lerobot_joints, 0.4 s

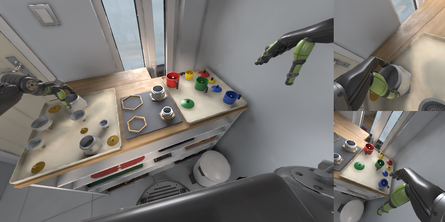R joints 47 93 -2 116 97 -96 26, 344 -409 313, 0 0 -100, 100 0 0, 96, tips 15 -12 123, 21 106 124, 4 106 125, -13 107 122, -28 104 102. L joints 82 56 -85 68 77 -50 15, 634 413 62, 2 -1 -100, -100 0 -2, 83, tips 15 -1 125, 24 -99 126, 6 -97 126, -10 -40 62, -21 -40 56. Torso joints 407. Base. Camera 97 -16 501, 62 -13 -77, -20 -98 0
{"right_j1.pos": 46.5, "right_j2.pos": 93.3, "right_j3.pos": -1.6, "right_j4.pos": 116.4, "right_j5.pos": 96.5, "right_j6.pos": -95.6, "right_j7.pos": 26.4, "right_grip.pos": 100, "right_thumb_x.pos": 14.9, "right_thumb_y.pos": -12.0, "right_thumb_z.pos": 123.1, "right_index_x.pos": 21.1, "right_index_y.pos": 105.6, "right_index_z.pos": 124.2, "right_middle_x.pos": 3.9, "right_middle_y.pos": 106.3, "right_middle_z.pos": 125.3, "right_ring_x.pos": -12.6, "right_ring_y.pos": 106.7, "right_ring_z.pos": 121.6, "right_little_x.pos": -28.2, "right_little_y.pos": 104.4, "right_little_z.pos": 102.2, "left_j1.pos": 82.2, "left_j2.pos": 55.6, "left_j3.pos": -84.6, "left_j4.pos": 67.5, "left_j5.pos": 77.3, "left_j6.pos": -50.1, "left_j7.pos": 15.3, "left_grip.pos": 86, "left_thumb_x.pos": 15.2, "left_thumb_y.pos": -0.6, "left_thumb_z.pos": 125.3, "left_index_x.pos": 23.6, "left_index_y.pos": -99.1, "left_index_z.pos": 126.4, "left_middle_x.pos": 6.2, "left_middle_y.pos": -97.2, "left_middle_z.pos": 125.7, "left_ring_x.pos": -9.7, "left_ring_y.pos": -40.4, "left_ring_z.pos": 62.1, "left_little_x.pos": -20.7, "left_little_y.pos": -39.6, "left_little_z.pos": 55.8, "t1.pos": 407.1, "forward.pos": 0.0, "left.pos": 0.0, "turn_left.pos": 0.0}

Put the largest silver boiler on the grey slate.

{"right_j1.pos": 47.3, "right_j2.pos": 93.5, "right_j3.pos": -2.4, "right_j4.pos": 116.4, "right_j5.pos": 96.6, "right_j6.pos": -95.5, "right_j7.pos": 26.4, "right_grip.pos": 100, "right_thumb_x.pos": 14.9, "right_thumb_y.pos": -12.0, "right_thumb_z.pos": 123.1, "right_index_x.pos": 21.1, "right_index_y.pos": 105.6, "right_index_z.pos": 124.3, "right_middle_x.pos": 3.9, "right_middle_y.pos": 106.3, "right_middle_z.pos": 125.3, "right_ring_x.pos": -12.6, "right_ring_y.pos": 106.7, "right_ring_z.pos": 121.6, "right_little_x.pos": -28.2, "right_little_y.pos": 104.3, "right_little_z.pos": 102.2, "left_j1.pos": 84.2, "left_j2.pos": 56.0, "left_j3.pos": -83.9, "left_j4.pos": 69.4, "left_j5.pos": 76.7, "left_j6.pos": -52.9, "left_j7.pos": 16.6, "left_grip.pos": 71, "left_thumb_x.pos": 16.0, "left_thumb_y.pos": -21.5, "left_thumb_z.pos": 125.5, "left_index_x.pos": 22.6, "left_index_y.pos": -90.3, "left_index_z.pos": 128.5, "left_middle_x.pos": 6.3, "left_middle_y.pos": -87.3, "left_middle_z.pos": 125.6, "left_ring_x.pos": -9.6, "left_ring_y.pos": -40.3, "left_ring_z.pos": 58.1, "left_little_x.pos": -20.7, "left_little_y.pos": -39.3, "left_little_z.pos": 53.0, "t1.pos": 407.1, "forward.pos": 0.0, "left.pos": 0.0, "turn_left.pos": 0.0}
